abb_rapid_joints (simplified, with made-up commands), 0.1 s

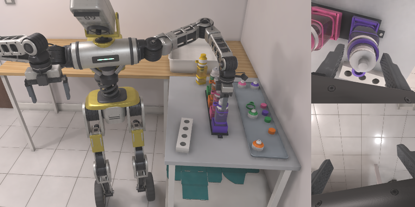R joints 132 52 -103 114 -58 99 -118, 348 -204 365, 0 0 -100, 0 100 0, 110. L joints 64 114 -75 112 -84 77 75, 240 528 169, 0 0 -100, 97 -23 0, 63. Torso joints 475. Base. Camera 1204 56 903, -81 12 -58, 16 99 -2
T_ROB_R: MoveAbsJ [132.3,52.2,-102.8,114.4,-58.1,98.7,-118.2], v10, fine, tool0;
T_ROB_R: g_MoveTo 110.0;
T_ROB_L: MoveAbsJ [63.6,114.1,-75.3,112.2,-83.8,77.3,75.4], v10, fine, tool0;
T_ROB_L: g_MoveTo 62.7;
Set_torso [475.4];
Set_base [0.0,0.0,0.0];

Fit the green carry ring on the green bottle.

T_ROB_L: MoveAbsJ [64.3,115.1,-70.2,112.2,-81.6,82.7,75.0], v300, fine, tool0;
Set_base [0.1,0.0,0.0];
